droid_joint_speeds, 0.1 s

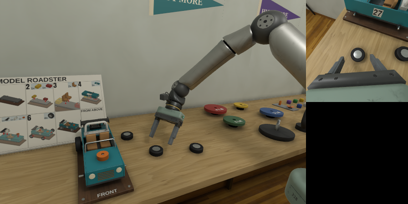R joints 57 44 25 98 26 48 -116, 531 -221 897, 30 52 -80, 86 -51 -1, 80. Torso joints 517. Base. Camera 504 402 1250, 10 -95 -31, -99 -11 3

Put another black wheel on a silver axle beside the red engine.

[-0.05, 0.15, 0.03, 0.00, 0.00, -0.17, -0.08, 0.27, 0.000, 0.000, 0.000, 0.00]
